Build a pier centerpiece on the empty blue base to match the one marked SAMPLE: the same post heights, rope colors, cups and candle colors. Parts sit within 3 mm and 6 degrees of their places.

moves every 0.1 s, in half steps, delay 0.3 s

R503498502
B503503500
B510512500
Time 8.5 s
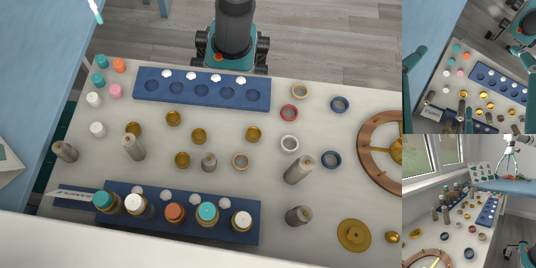C568 R429624394500600500599500485175t500404700i583548700m417548700e382567467

B519523500
B528534500
B534542501
B537546501
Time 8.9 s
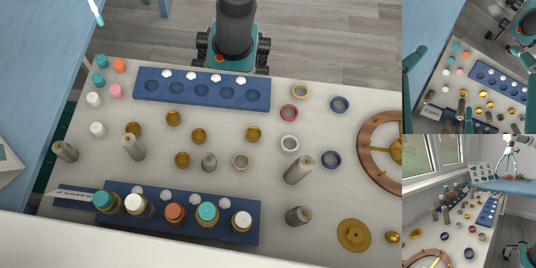C568 R430624391501600500599499485175t500404700i583548700m417548700e384567465

B538545501
B536542500
B531535500
R492500505 B523526501
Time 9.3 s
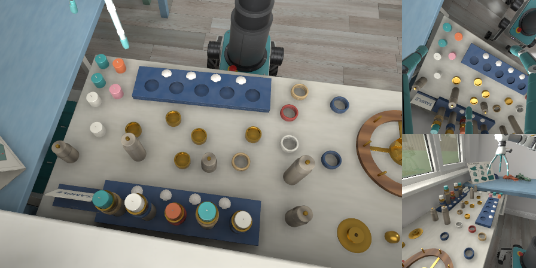C568 R448623374500600501599500485175t500404700i583548700m417548700e399566448

B514515501
hold
hold
hold
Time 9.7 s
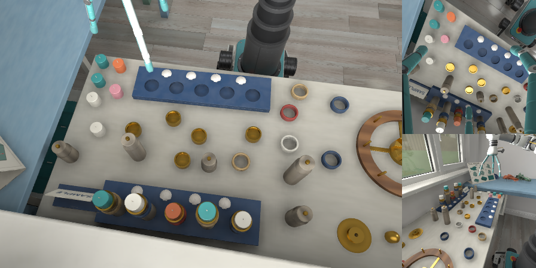C568 R460623359500600501599500486175t500404700i583548700m417548700e412567434

hold
hold
hold
hold
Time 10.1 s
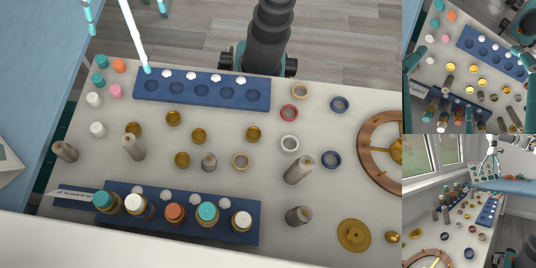C568 R458624359501600500599499485175t500404700i583548700m417548700e412568433

hold
hold
hold
R507500497t500504500i496498500m504498500
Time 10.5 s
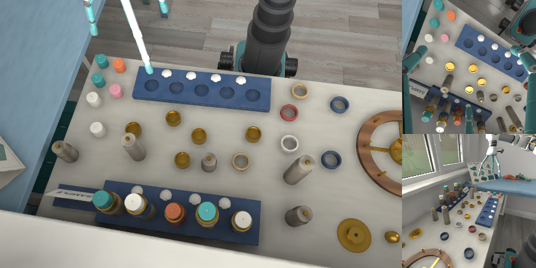C568 R460624359500600500599500485175t500404700i583548700m417548700e413567432

R512504489500498500500t500510500i492495500m509495500
R522512476500494500500t500512500i490494500m510494500e503496473
R532522461500490500500t500511500i490495500m509495500
R543532444500486500500t500511500i490495500m509495500
R553538432500482500500t500511500i491495500m509495500
R559542426499480502500t500511500i491494500m509495500
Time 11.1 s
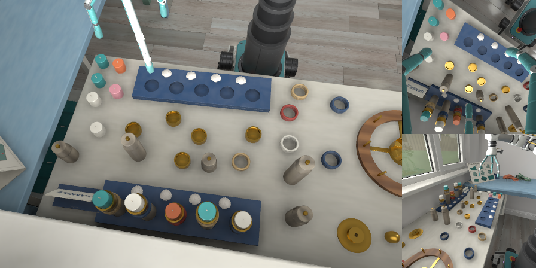C568 R461624357500600501599500486159t500414700i575543700m426543700e413566430

R561544423497480501500t500511500i491494500m509494500
R562544421497480501500t500511500i491494500m510494500
R561544420498480499500t500511500i490495500m510494500e537476409
R561544420498480499500t500511500i490495500m510495500
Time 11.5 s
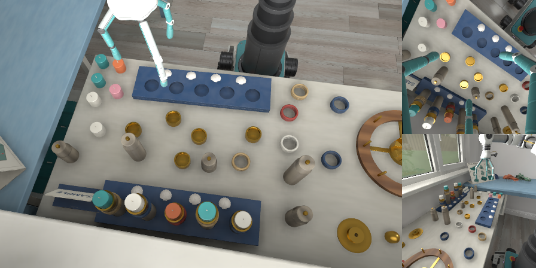C568 R468630348500600501600500495131t500429700i562536700m437536700e416561418

R560544422498480499500t500511500i490495500m510495500
R561544423498480499500t500511500i490494500m510494500
R560546425498480499500t500512500i490494500m510494500
R560550425498480499500t500512500i490494500m510494500
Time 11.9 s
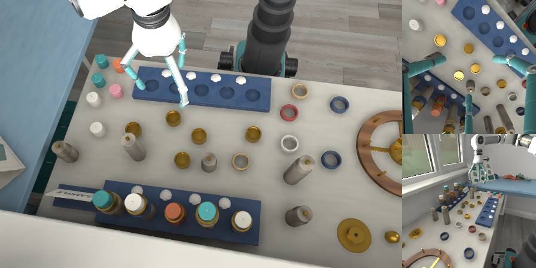C568 R478638334500600501600500507101t500444700i550529700m450529700e423556402

R556556427497480501500t500512500i490494500m511494500
R554562430497480501500t500505500i495497500m505497500
R551568435497480501500t500504500i495497500m505497500
R547576442498482499500t500504499i495497499m505497499e543536437
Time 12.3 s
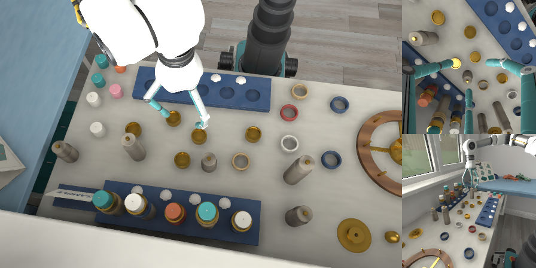C568 R487646322500600501598500518071t500460700i537521700m463521700e431556387

R538582451498482499500t500512498i487492497m513492497e537540445
R527582465498482499500t500499500i499499500m501500500e531540456
R518576479497484501500t500496501
R511558490
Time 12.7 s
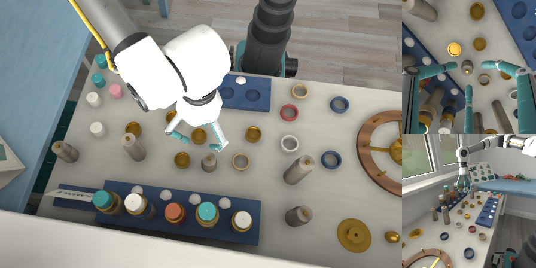C568 R495657310499600501596500529053t500468700i529517700m471517700e439560374

R507540497m498501500
R503520499498498499500
R502508501
hold
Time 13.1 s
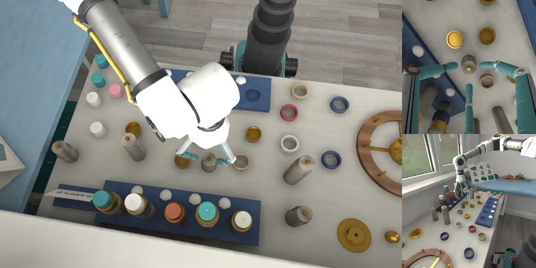C568 R499670306499600501593500537050t500468700i527516699m473516699e444566368

hold
hold
hold
hold
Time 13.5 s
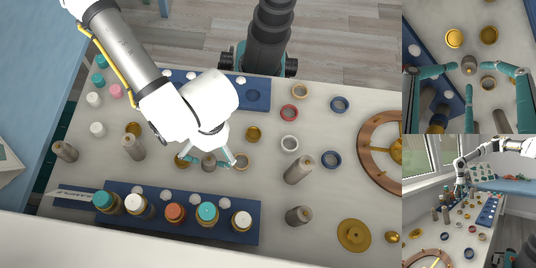C568 R499673305500600500593500538051t500468700i528516700m472516699e444567367

R504494505
hold
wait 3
R502528501
R502554501t500503500i497499500m502499500
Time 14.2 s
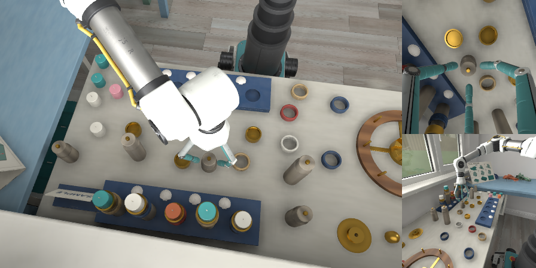C568 R499672306500600500593500538051t500468700i528516700m472516699e444567368

R502566501t500505500i496498500m504497500
R503554499t500507500i494497500m506496500
R502532501499498502500t500506500m509494500
Rt500506500i496497500m504498500
Rt500505500i496497500m500500501
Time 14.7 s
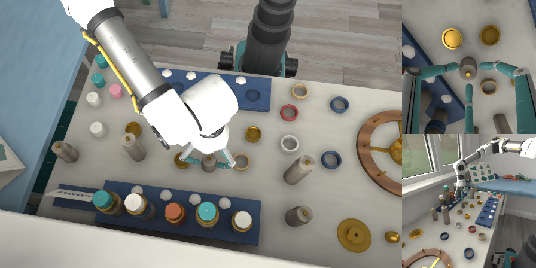C568 R499679306500600500593500538046t500471700i525515699m474515699e445570366

R502498501500500500500t500501500i499499500m501500500
Rt500509497i489493496m514492496
R502494501t500517494i479488492m524486491
R503482502t500518494i478488492m524486491
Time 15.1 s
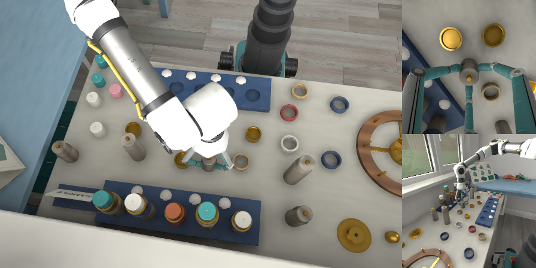C568 R499683305499600500592501539035t500477700i521512700m479512700e445572365

R503466507i478488492
R500440522i477487491m524485490
R497424546i476487491
R495426582t500517494m525484489e456456555
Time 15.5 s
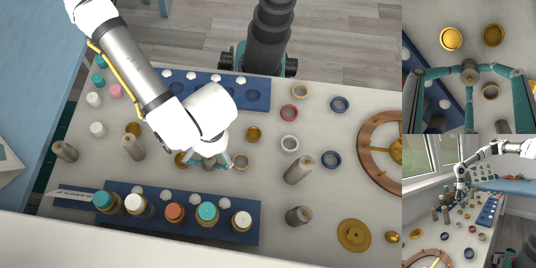C568 R499682305500600500592500538031t500479699i520512699m481512700e445572365

R494444617t500518494i475487490m526484489e442460572
R492464639e437474581
R492478649t500519494i473485489m528483488
R490484653t500522493i470484488m531481486e432514592
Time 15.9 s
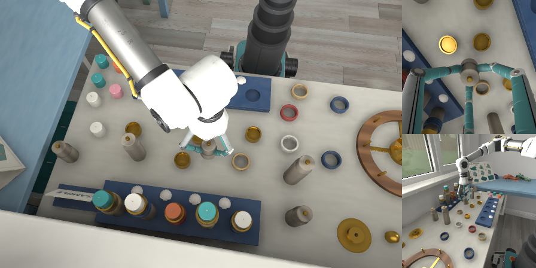C568 R498672313500600500592501538031t500479699i519512699m481511699e441567371

R492488654t500523492i469483487m532481485e433524593
R490494653e438526593
R492504647
R496520618
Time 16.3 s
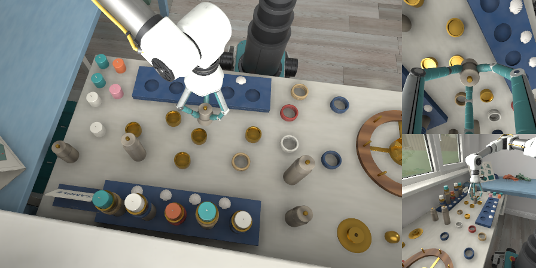C568 R496668337500600499592501538030t500480699i519512699m481511699e430563384

R497536586e468546551
R499540549e481544526
R501534524
R502520508
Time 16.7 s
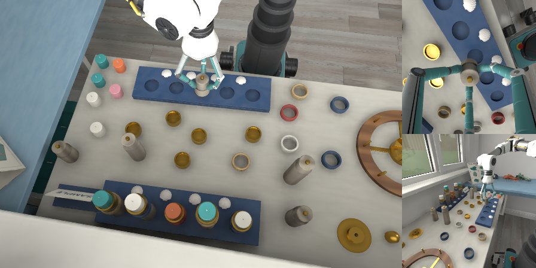C568 R495669359500600499592500538030t500480698i519512699m481512699e421567398

Rt500522493i468484487m531481486
hold
hold
hold
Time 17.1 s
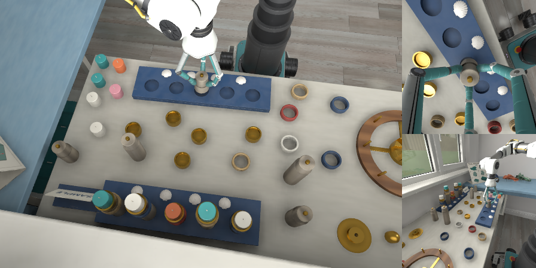C568 R494675364500600500592500538030t500480698i519512699m481512699e420573400

R502498501
R498502499499500497500
R497506498500500496500
R498510499
R500512500
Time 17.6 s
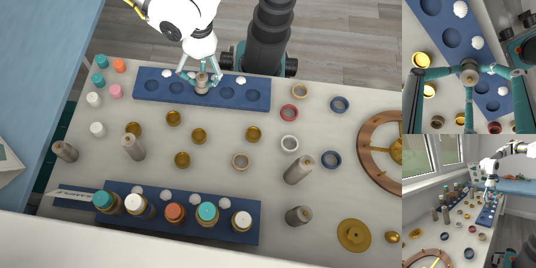C568 R494675364500600500592500538030t500480698i519512699m481511699e420573400

R504512500
R504512500i469484487m533482485
R503512502
R502512501
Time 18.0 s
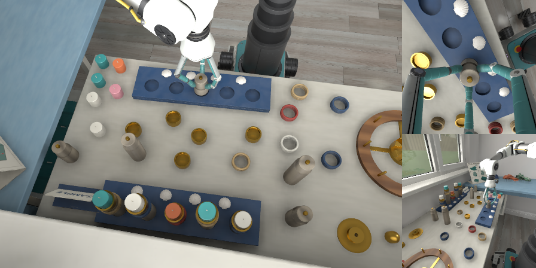C568 R494677363502600501592498538030t500480698i519512699m481511699e419574401

R502512501
R502510501
hold
hold
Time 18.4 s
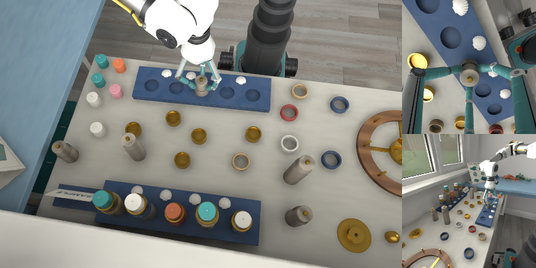C568 R494679363502600501592498538030t500480698i519512699m481512699e419575400

hold
Rt500511497i484492495m517490494
R502500501500498500500t500499500i500500501m500500501
R502500501500500500500i501500500m499500500
Rt500499500i501501500m499501500
Rt500498500i501501499m499501499
R502494501t500498500i502501500m498501500
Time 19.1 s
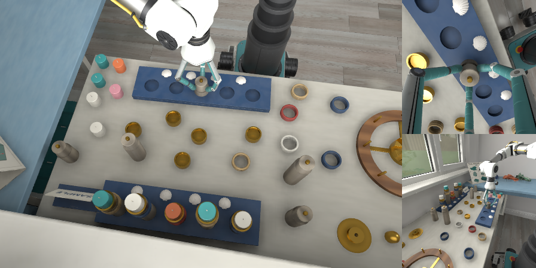C568 R494680363502600500592498539033t500478699i520513700m480512700e419576400

R503484502t500492500i507503500m493504500
R503466502t500492500m494503500
R504434500t500494501
R506406494e493470526
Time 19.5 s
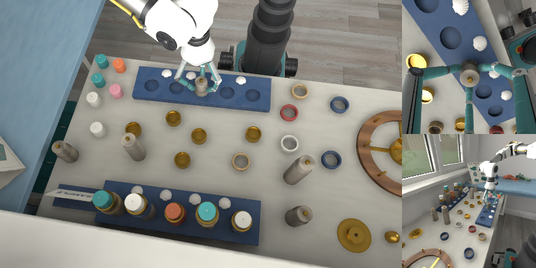C568 R494681363502600501592498539038t500476699i522514699m477514700e419576400

R517402477e502458504
R530414457
R548444429
R565466402
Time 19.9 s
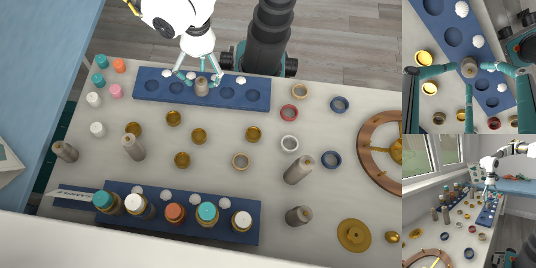C568 R494670362502600500592498539052t500468700i528517699m472516700e418573403

R575484387
R579490380
R580492378497502501500
R580492378e584490402
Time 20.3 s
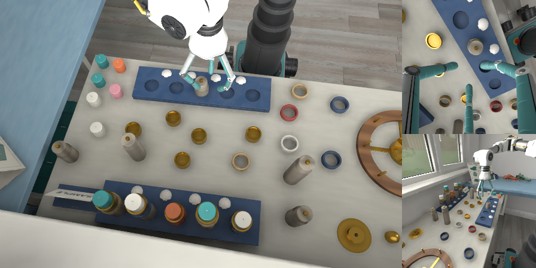C568 R501661351502600501592498539052t500468700i528517699m472516700e424566393

R580494378
R579494377
R579492377
R579492377
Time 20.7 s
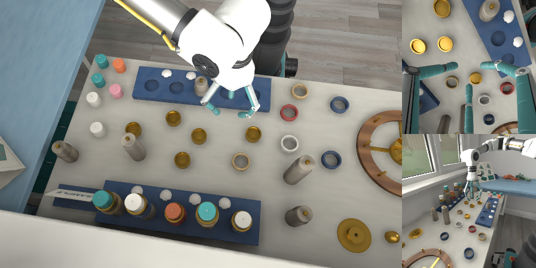C568 R514660331501600501593499538052t500468700i528517699m472516700e438564375

R580492378497500501500
R580492378
R580494378
R580494378
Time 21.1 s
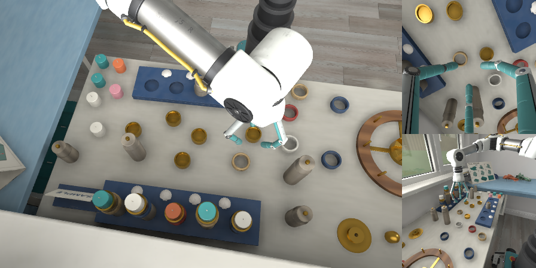C568 R527659310501600501593499538052t500468700i528517699m472516700e453565361

R580494378497500501500
R578494379
R573500385
R564506401
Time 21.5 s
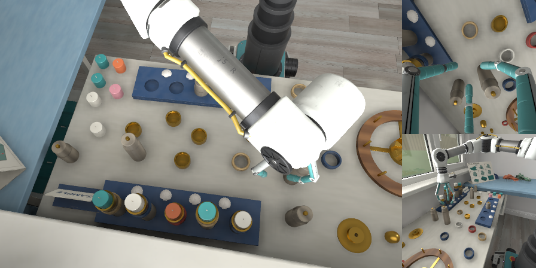C568 R539659290501600501593499538052t500468700i528517699m472516700e472568350

R546516432
R526522462
R511518486
hold
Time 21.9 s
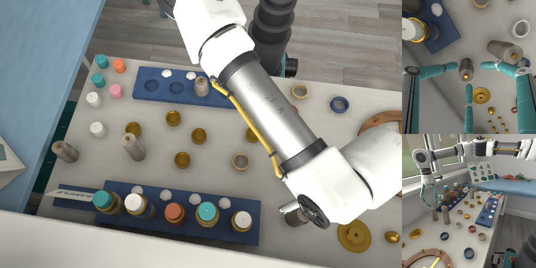C568 R551659272500600501593499538052t500468700i528517699m472516700e494574343

R502502501
hold
hold
R501528503
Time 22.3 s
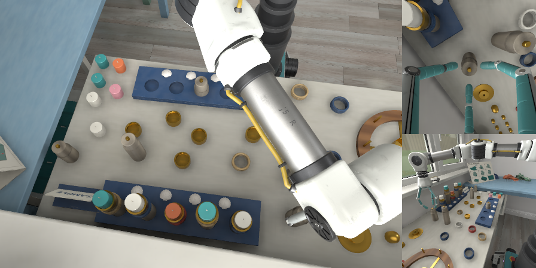C568 R553662268500600500593500538052t500468700i528517699m472516700e502578342

R502556504t500503500i498498500m502498500
R502568504t500505500i496497500m504497500
R503556502t500507500i494496500m506496500
R502532501499498502500t500505500i491495500m509495500
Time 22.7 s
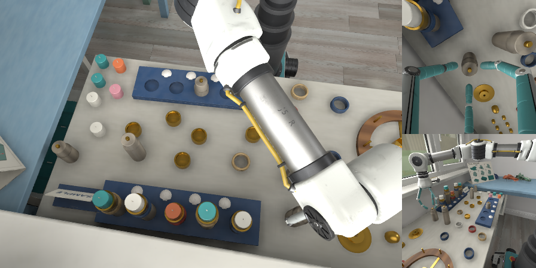C568 R553664268500600500593500538052t500468700i528517699m472516700e501579342

Rt500505500i496498500m505498500
R501504503t500505500i496498500m505498500
Rt500506499i493496498m507496498
R501498503500502500500t500514495i481488493m519488493
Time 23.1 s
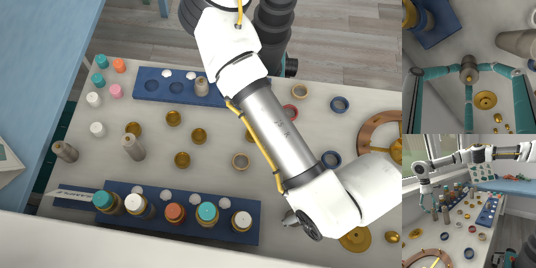C568 R553673269500600500592500538035t500476700i521512700m480512700e502584341

R501494503t500522491i470482487m530482487
R501482503t500523491i468481486m532482486
R498466506m531482486
R488440519
R472424537t500521493
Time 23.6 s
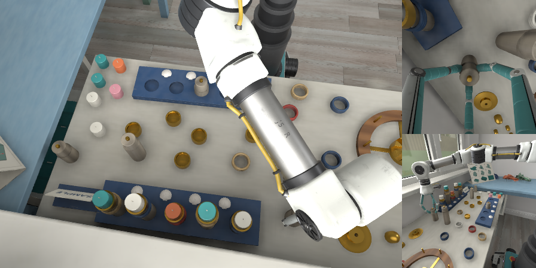C568 R553673269500600500593500538031t500479699i519512699m481511699e502584341

R444426562e402432520
R422442585
R406464602
R399478609
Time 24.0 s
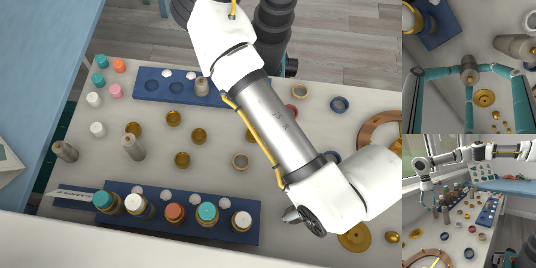C568 R551666271500600499593500538030t500479698i519512699m481511699e498579342

R398486611
R398486611
R398488611
R398488611
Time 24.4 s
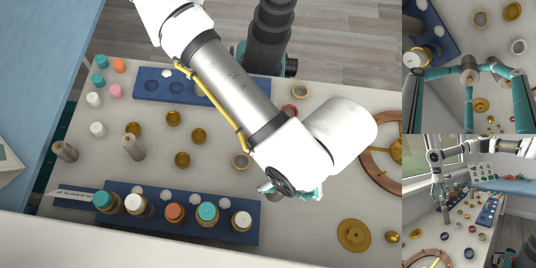C568 R537659285500600499593501538030t500479698i519512699m481511699e475569348

R398488611i468482486m531483486
R398488611
R398488611e396494602
R398488611e400498612
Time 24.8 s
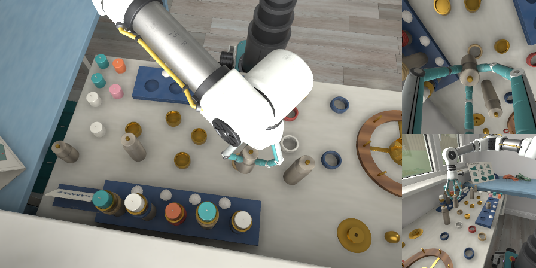C568 R520657302500600499593500538030t500479698i519512699m481511699e454565360

R400488612e406506618
R400488612e407512626
R398488611e418520635
R398488611e423530643
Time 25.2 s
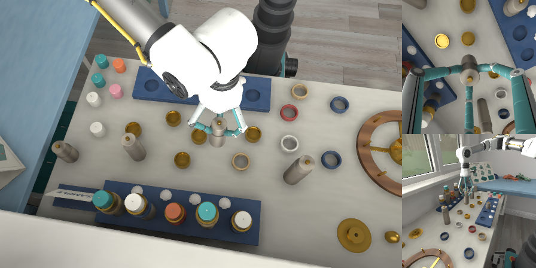C568 R503656320500600499593500538030t500480698i519512699m482511699e436563377

R398488611e432538651
R398488611e442548658
R400490612e455556663
R401494610i467482486m532484486
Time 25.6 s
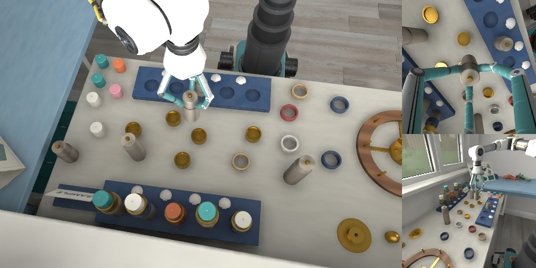C568 R486654337501600499593500538030t500480698i519512699m482511699e422566398

R405506603
R415524593
R436548571
R459564545t500520494i468483486m532483486
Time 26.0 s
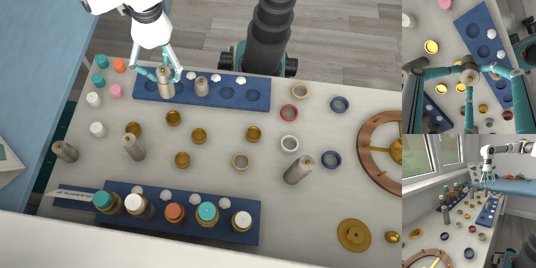C568 R469653355501600499593500538030t500480698i519512699m482511699e413574425

R480560523
R494544510
Ri466483486
R503508502
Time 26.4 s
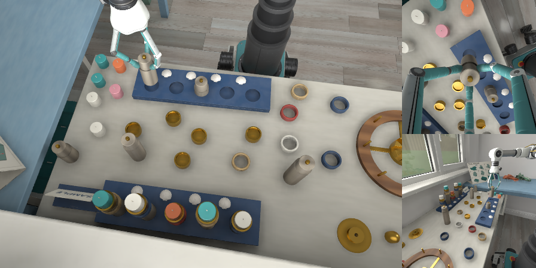C568 R456659368501600499593500538030t500480698i520512699m482512699e411584444

hold
hold
hold
R502498501
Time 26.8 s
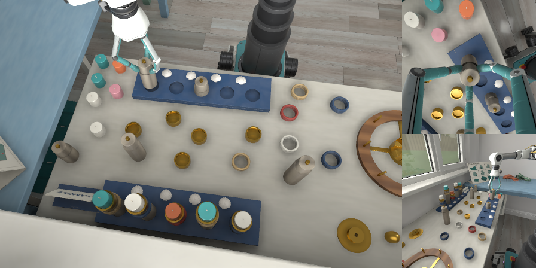C568 R455665369500600500593500538030t500480698i519512699m482512699e411585446

R501500498501500498500
R500504496502500497500
R500508496
R501510498
R502510501501500498500
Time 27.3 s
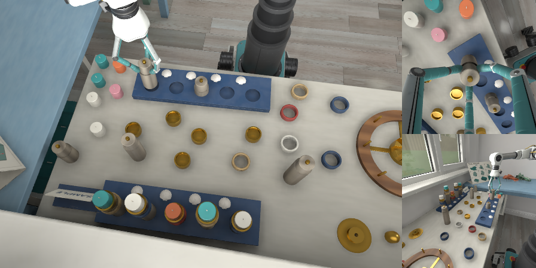C568 R455665369500600500593500538030t500480698i519512699m482512699e411585446

R502510501
R502510501
R502512501
R503512502
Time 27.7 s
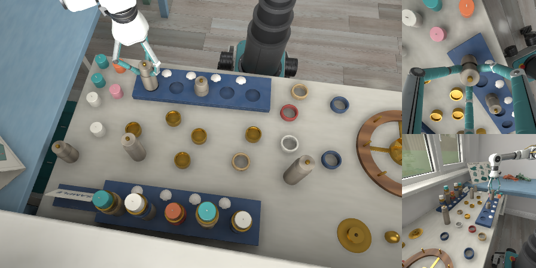C568 R455667368502600501593498538030t500480698i519512699m482512699e411585445

R503510502i466483485m533484486
R503506502
hold
hold
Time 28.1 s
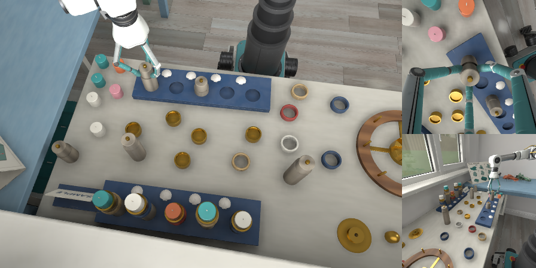C568 R455670368502600501593497538030t500480698i519512699m482512699e411585444

R502500501500498500500t500515496i475487490m525488490
Rt500505499i491496498m509496498
Rt500499500i501500500m499500500
Rt500499500i501501500m499501500
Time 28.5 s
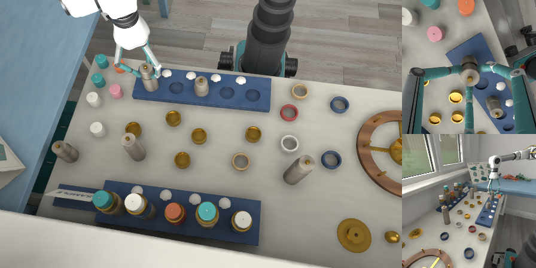C568 R455671368502600501593497538030t500480698i519512699m482512699e411585444

R502498501500502500500t500498500i501501500m499501500
R502494501t500498500i501501500m499501500
R503482502t500494500i504502500m495503500
R503464502t500493501i506503500m493503500
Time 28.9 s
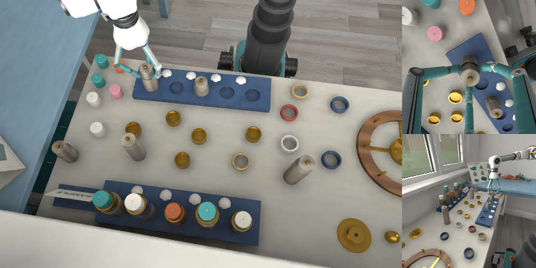C568 R455671368502600501592497538035t500478699i521513699m480513699e411585444

R503432499499500502500t500494501i505502500
R503404492
R499402471t500498500
R495418445
